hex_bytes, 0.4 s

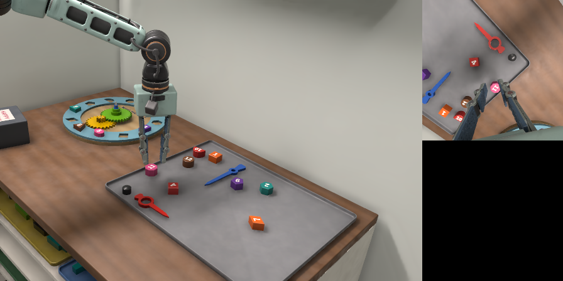R -102 563 976, 0 100 0, -96 0 -27, 32. Base. Camera 639, 4 46 89, 100 -8 0

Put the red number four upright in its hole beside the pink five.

B0364D8CA8008079FAC45800800800
